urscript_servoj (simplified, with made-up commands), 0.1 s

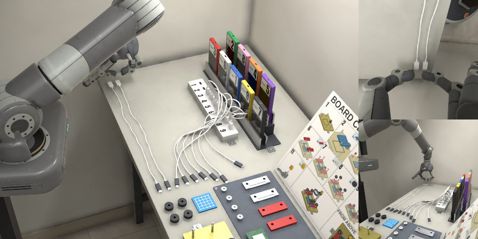R joints -25 64 54 95 143 -55 92, 292 550 55, -16 13 -98, -94 -32 11, 15, tips 0 -20 158, 30 123 158, 0 18 160, -30 125 157. Torso joints 844. Base. Camera 361 -1024 1251, 7 74 -67, 100 -9 1
servoj([-0.4286, 1.1100, 0.9463, 1.6601, 2.4949, -0.9546, 1.6132])
rq_move(230)
set_thumb([0.000, -0.020, 0.158])
set_index([0.030, 0.123, 0.158])
set_middle([0.000, 0.018, 0.160])
set_ring([-0.030, 0.125, 0.157])
set_torso([0.844])
set_base([0.000, 0.000, 0.0000])

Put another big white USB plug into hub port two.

servoj([-0.4274, 1.1216, 0.9325, 1.6653, 2.4764, -0.9337, 1.6134])
set_thumb([0.000, -0.021, 0.158])
set_index([0.030, 0.126, 0.156])
set_middle([0.000, 0.019, 0.160])
